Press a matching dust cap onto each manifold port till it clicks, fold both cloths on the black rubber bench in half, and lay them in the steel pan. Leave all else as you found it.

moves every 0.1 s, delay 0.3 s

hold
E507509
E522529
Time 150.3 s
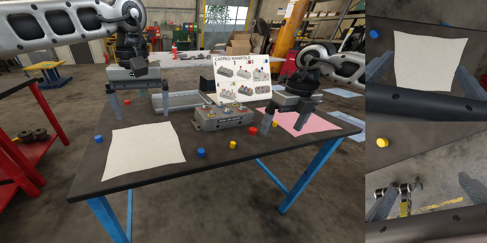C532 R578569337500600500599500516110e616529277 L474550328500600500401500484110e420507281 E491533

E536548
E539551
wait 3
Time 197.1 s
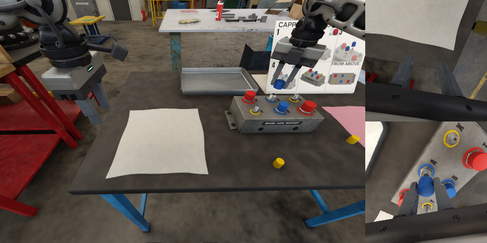C545 R582564352500600500577500436027e604522284 L450559311500600500500500400044e389509273 E500545

R500518500
R500516500
R500510500
R500508500
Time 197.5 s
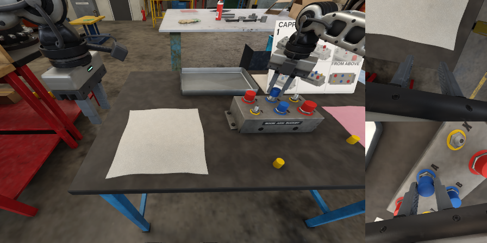C545 R582573352500600500577500436027e605526284 L450559311500600500500500400044e389509273 E500545

R500503500
R500498500
R500497500
hold
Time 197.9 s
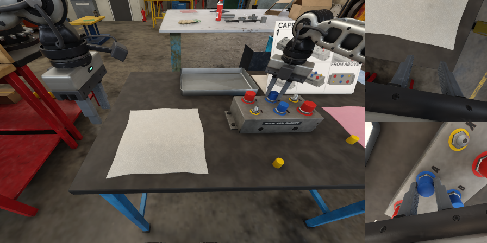C544 R582575353500600501576500436027e605526284 L450559311500600500500500400044e389509273 E500545

hold
hold
R500497500500500500517
hold
hold
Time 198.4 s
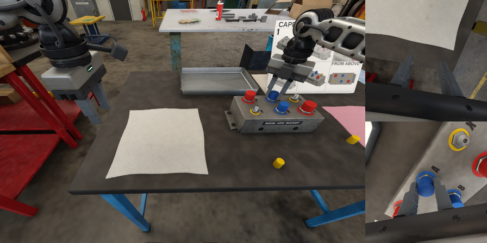C545 R582575352500600500576500436027e605526284 L450559311500600500500500400044e389509273 E500545

hold
R500494500
R500480500
R509473494500500500505
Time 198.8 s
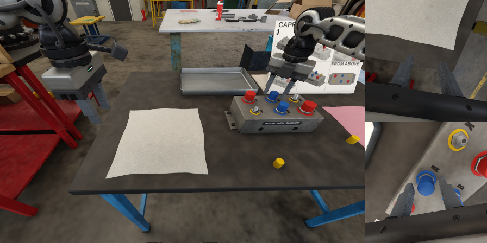C545 R582574352500600501576500436044e605526284 L450559311500600500500500400044e389509273 E500545

R525477485
R539486477
R545494474
R546498472
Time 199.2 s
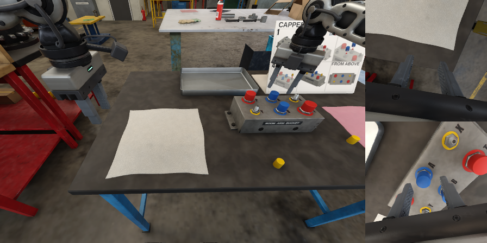C545 R587565349500600500576500436049e607522281 L450559311500600500500500400044e389509273 E500545

R547499472
R547500472
R547500472
R546503472
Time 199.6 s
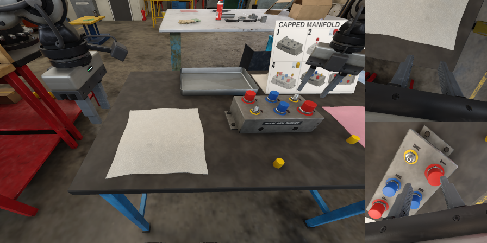C545 R606563338500600501576500435049e618523268 L450559311500600500500500400044e389509273 E500545

R546509473
R542519475
R536530478
R529534483
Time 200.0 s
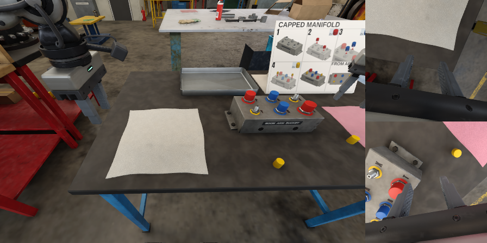C545 R626565326500600501577501436049e625526255 L450559311500600500500500400044e389509273 E500545

R521529488
R512519493
R505508497
hold
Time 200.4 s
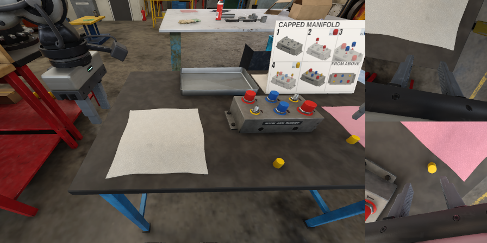C545 R639577318500600500577500436049e628529247 L450559311500600500500500400044e389509273 E500545

R500500500
hold
R500505500
R500515500
R500523500
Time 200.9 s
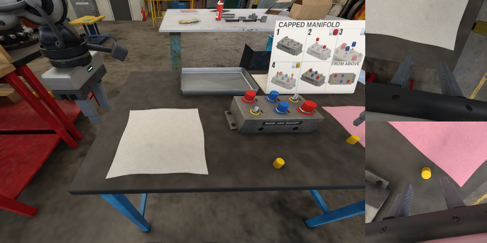C545 R640579317500600500576500436049e628530246 L450559311500600500500500400044e389509273 E500545

R501526501
R500525501
R500522500
R500515500
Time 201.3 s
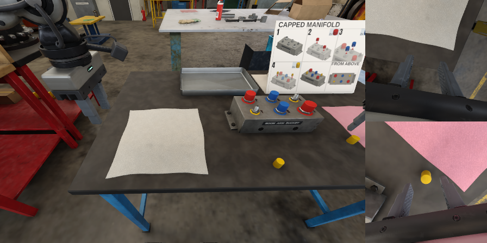C545 R641588317500600500576500435049e628531246 L450559311500600500500500400044e389509273 E500545

hold
hold
R500500500500500500460
R500500500500500500460
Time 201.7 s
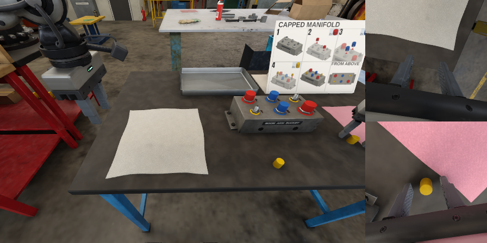C545 R640594318500600500576500436049e628532247 L450559311500600500500500400044e389509273 E500545

R500500500500500500460
R500500500500500500480
R500498500
R500486500
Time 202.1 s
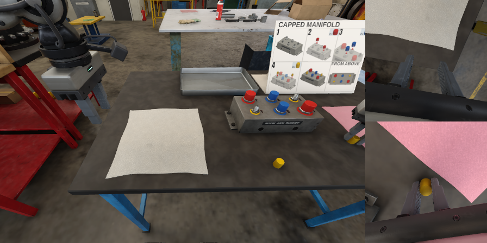C545 R640594318500600500576500436020e628532247 L450559311500600500500500400044e389509273 E500545

R499472501e500491500 Le500500500
R494460505
R489453510
R482453516
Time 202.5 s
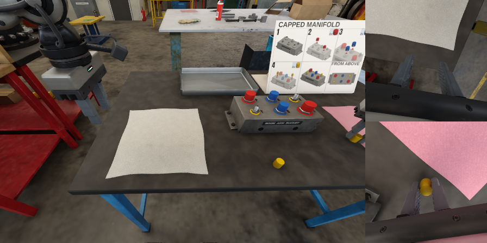C545 R640589318500600500576500435020e628531246 L450559311500600500500500400044e389509273 E500545

R477457522
R471467528
R466478533
R462490536
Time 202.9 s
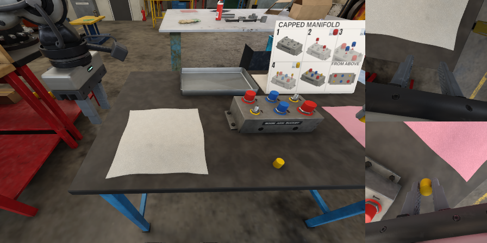C545 R633569324500600500576500436020e626526253 L450559311500600500500500400044e389509273 E500545

R460498537
R460502537
R461501536
R468501530
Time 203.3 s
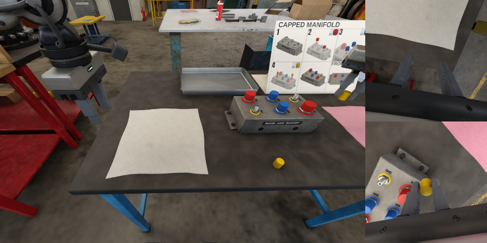C545 R618563339500600500576500435020e618523269 L450559311500600500500500400044e389509273 E500545

R477501522
R488501511
hold
hold
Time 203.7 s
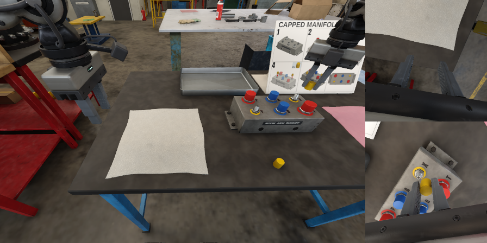C545 R604564352500600500576500435020e607522281 L450559311500600500500500400044e389509273 E500545

hold
R500511500
R501521500
R501523500
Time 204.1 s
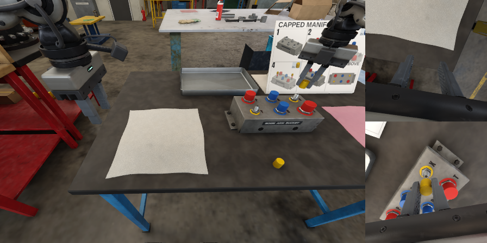C545 R603564353500600500576500435020e607522282 L450559311500600500500500400044e389509273 E500545

R501520500
R500518500
R500516500
R500510500
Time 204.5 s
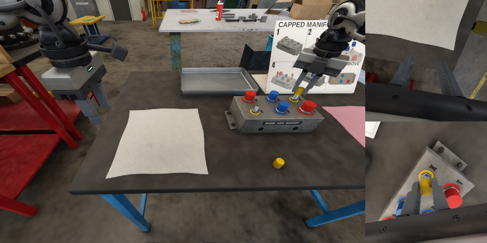C545 R603572353500600500576500436020e608526281 L450559311500600500500500400044e389509273 E500545

R500507499
R500503499
R500498499
R500497499
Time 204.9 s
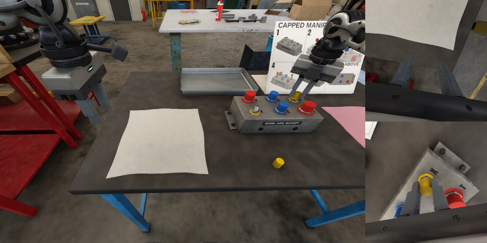C544 R603575353500600501576501435020e608527281 L450559311500600500500500400044e389509273 E500545

hold
hold
hold
R500497499499500500517
hold
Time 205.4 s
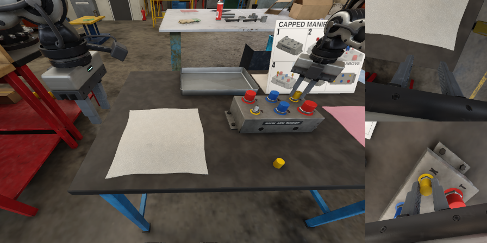C545 R603575353500600500576500435020e608527281 L450559311500600500500500400044e389509273 E500545

hold
hold
R500493501
R500481500
R495474492500500500512e504486494
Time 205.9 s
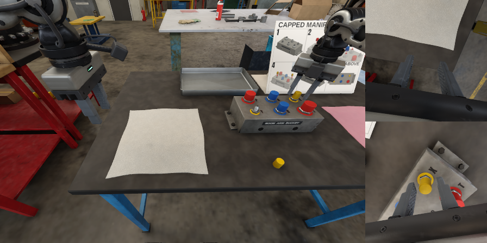C545 R603574352500600500576500435037e608527281 L450559311500600500500500400044e389509273 E500545

R486476478
R479484465
R475493458500500500500
R474498455
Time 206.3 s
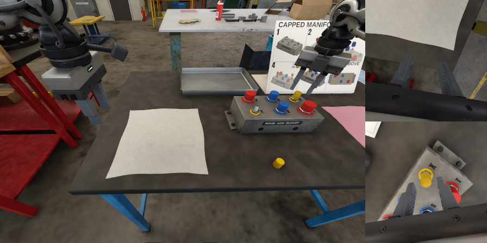C545 R602567351500600500576500436049e608523280 L450559311500600500500500400044e389509273 E500545

R473500454
R472501455
R472502455
R473508456
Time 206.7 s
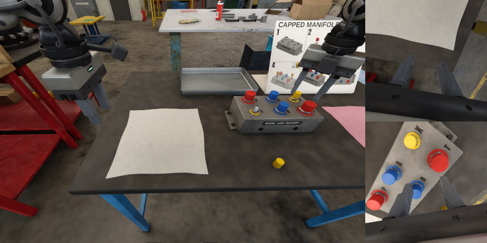C545 R592563335501600500576500436049e618523269 L450559311500600500500500400044e389509273 E500545

R475516457
R476524460
R478530464
R481529469
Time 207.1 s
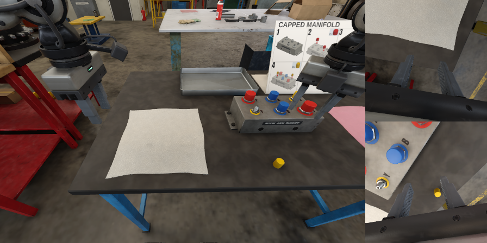C545 R581564316501600501576500436049e623525259 L450559311500600500500500400044e389509273 E500545

R485523476
R490515485
R496507493
hold
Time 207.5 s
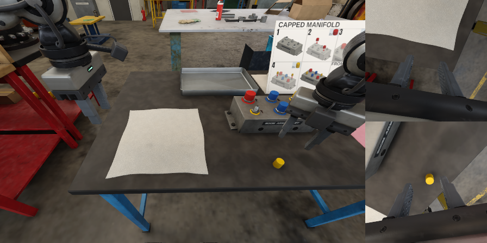C545 R571577299501600500576500435049e626529253 L450559311500600500500500400044e389509273 E500545

hold
hold
R500510501
R500520501
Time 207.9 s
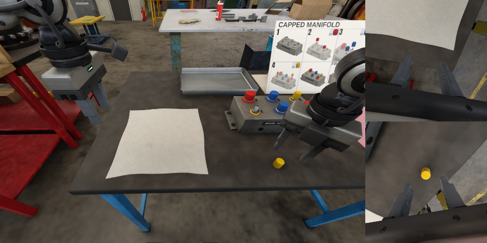C545 R569580296500600500576500436049e626529252 L450559311500600500500500400044e389509273 E500545

R500525500e501504500
R499525499e501503500
R499523499e500503501
R500519500
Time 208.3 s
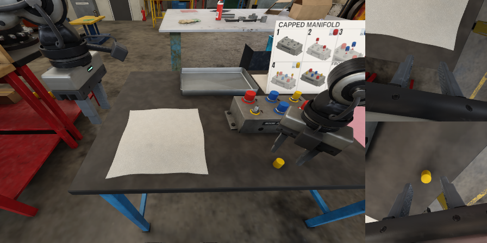C545 R569587297500600500576500435049e626531253 L450559311500600500500500400044e389509273 E500545

R500511501
R500504500
hold
R500500500500500500460
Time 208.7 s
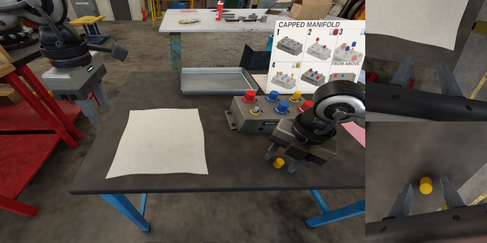C545 R569594296500600500576500436049e626532253 L450559311500600500500500400044e389509273 E500545

R500500500500500500460
R500500500500500500460
R500500500500500500480
R500498500
R500486500
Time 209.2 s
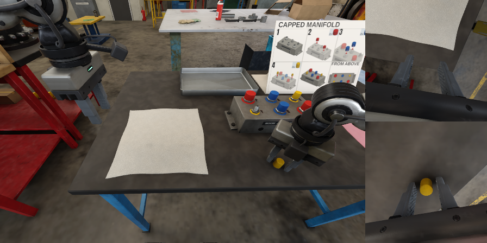C545 R569594296500600500576500436020e626532253 L450559311500600500500500400044e389509273 E500545

R500473502
R498462509
R496456517
R494455526
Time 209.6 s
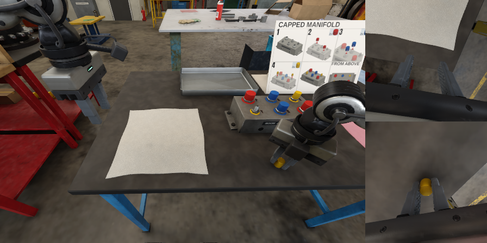C545 R569592296500600500576500436020e626531253 L450559311500600500500500400044e389509273 E500545

R493459533
R492467540e482485532
R491476545e478484533
R489487549
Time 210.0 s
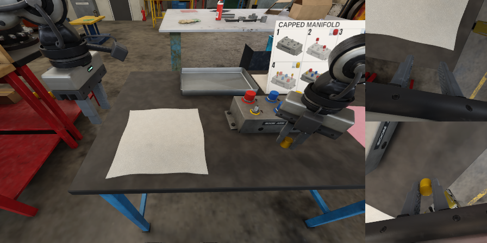C545 R567572305500600500576500435020e622526262 L450559311500600500500500400044e389509273 E500545

R489496550
R491501542
R494502531
R497502517
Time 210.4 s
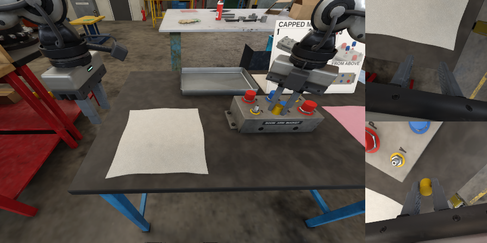C545 R564563322500600499576499435020e614521273 L450559311500600500500500400044e389509273 E500545

hold
hold
hold
hold
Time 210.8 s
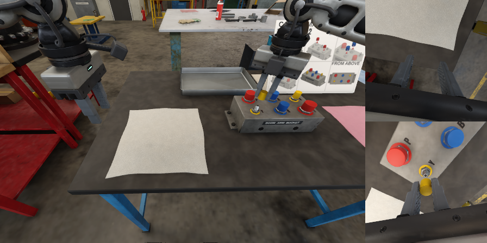C545 R561563335500600499576499436020e607520281 L450559311500600500500500400044e389509273 E500545

R500511500
R501522500
R501524500
R500520500
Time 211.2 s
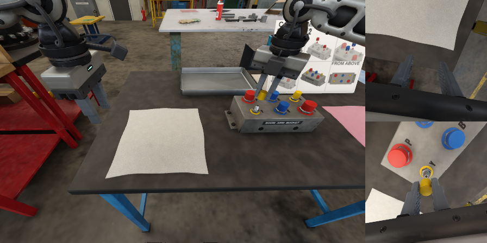C545 R561564336500600500576500436020e607521281 L450559311500600500500500400044e389509273 E500545

R500517500
R500516500
R500510500
R500507500
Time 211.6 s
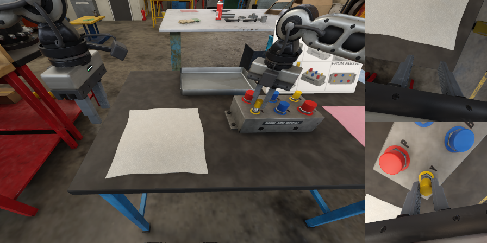C545 R561573336500600500576500435020e608525281 L450559311500600500500500400044e389509273 E500545

R500503499
R500498499
R500497499
hold
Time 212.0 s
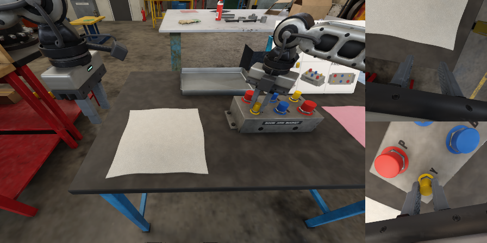C544 R561575336500600500576500435020e608525281 L450559311500600500500500400044e389509273 E500545

hold
hold
R500497500500500500517 L501509492500500500511
R500494500 L503519483500499500500
R500485500 L504528475
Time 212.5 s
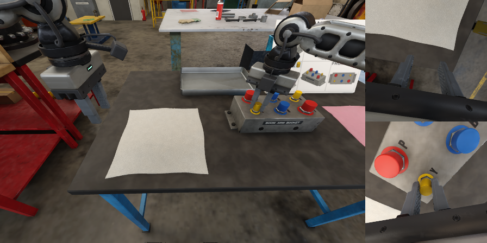C545 R561574336500600500576500435020e608525281 L450559311500600500500500400044e389509273 E500545

R497476498500501500518 L505533470500498499500
R486475488500505500500 L505536467
R474480477499511500500 L504535468500498500500e495510497
R467488470500515500500 L504529474
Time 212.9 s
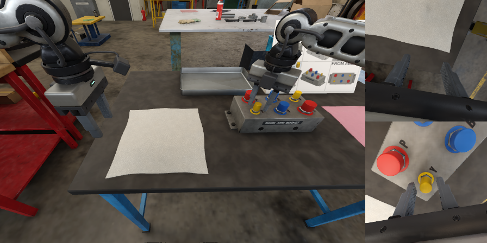C545 R561572336500600500576500435037e608524281 L451566305500600500501500400055e387512272 E500545

R463496467500517500500 L503520482500499500500
R461503466500518500500e491494507 L501510490
R461507466499518500500e489495509 L500503497
R463513466499518500500e486497511
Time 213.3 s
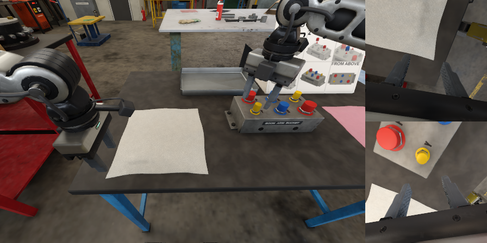C545 R550563326500600501564500423055e605520282 L454582291500600500504500400055e385517271 E500545

R464520468499518501500
R465524470500518501500
R466525470500518500500
R466526470500518500500
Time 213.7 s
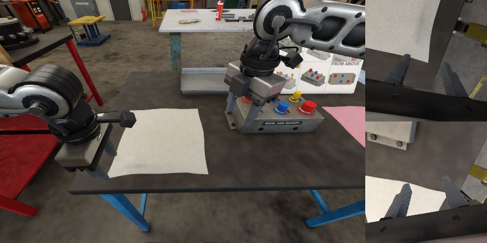C545 R535566313501600500545500411055e601519286 L454583289500600500504500400055e385518271 E500545

R468525471500517501500
R474520476500514501500
R481514483500510500500
R489508491499506500500
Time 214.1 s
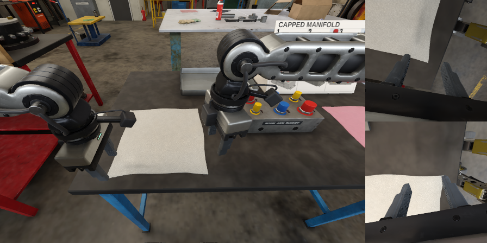C545 R519578298501600500517500401055e589522294 L454583289500600500504500400055e385518271 E500545

hold
R500500500500500501500
hold
hold
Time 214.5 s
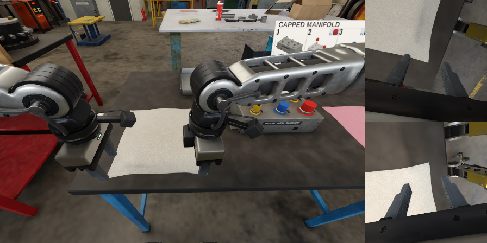C545 R512583292501600500504500400055e583523297 L454583289500600500504500400055e385518271 E500545

R500510501 L500510502
R500519502500501500500 L501520503500501500500
R500523502 L501524503
R500521501 L501521502
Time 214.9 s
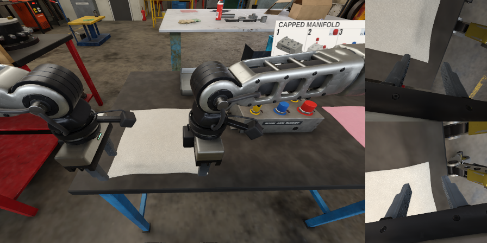C545 R512583292500600500504500400055e584524297 L454583289500600500504500400055e385518271 E500545

R500519500 L500519501
R500516501500500500489e497506501 L500516501500500500489
R500510503e498502501 L500509503
R500504504500500500478 L500504503499500500480
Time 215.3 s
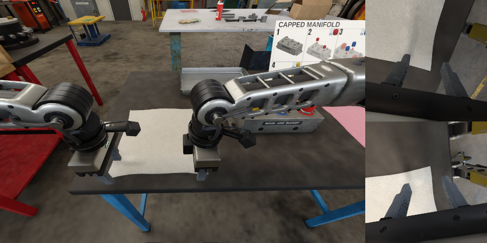C545 R512593293500600500503500400055e583530297 L454593290500600500503500400055e386523273 E500545

R500504505 L500504505
R500504505498500500490 L500504505499500499490
R500504507499500500490 L500504507499500499490
R500504507499500500490 L500504507499500500491
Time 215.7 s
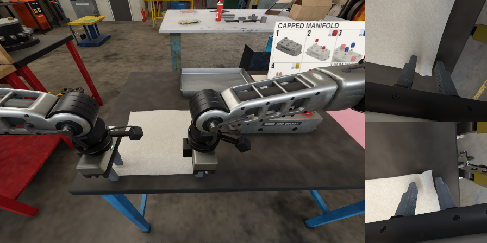C545 R511596294500600501503501400030e583530298 L454596292500600501503501400029e386524274 E500545

R500504509499500500491 L499504509499500500491
R500504509499500500495 L499504510500500500494
R500503508 L499504509500500499495
L500503507500500499495
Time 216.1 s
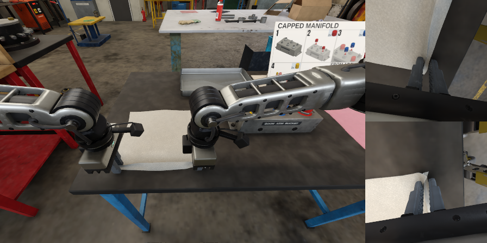C544 R511596297500600501503501400007e583530298 L454596295500600500503500400011e387524275 E500545

R500503505
hold
hold
hold
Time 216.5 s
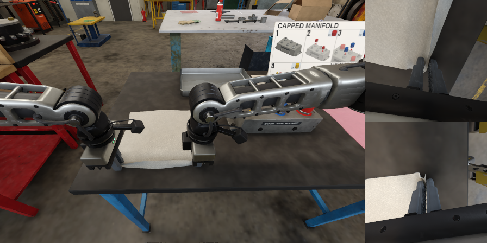C544 R511596299500600499503499400004e582530298 L454596297500600500503500400010e387524276 E500545

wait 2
R500492509 L499492509
R500479516 L499479517
R499465522 L499466524
R499459527 L499460528e508479503
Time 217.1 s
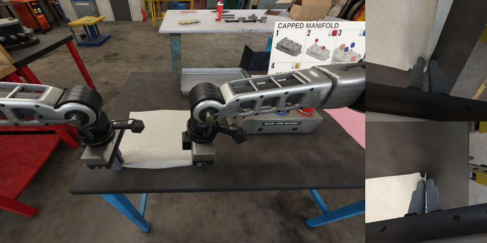C544 R511595300500600500503500400004e582530298 L454595298500600500503500400005e387523275 E500545

R499465537 L499465537e512482508
R498476545 L499475546
R498488550 L499487551
R498497551 L498497552
